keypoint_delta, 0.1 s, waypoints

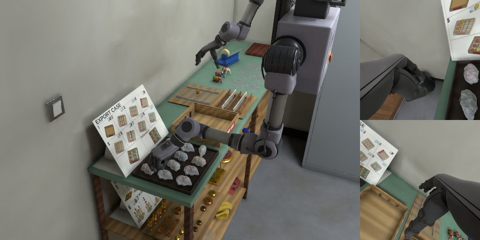R 145 736 1801, 0 100 0, -90 0 44, 96, tips 15 -12 123, 26 105 124, 5 106 125, -16 106 122, -40 102 103. L -92 952 1204, -14 99 -5, 93 14 35, 18, tips 15 -31 124, 22 -63 126, 5 -63 125, -11 -40 66, -27 -38 59. Base. Camera 1081, 0 51 86, 100 0 0

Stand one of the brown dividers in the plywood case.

R500500500 L500500500495499498504501502t500496500i500503499m500504500r500500499l500500500
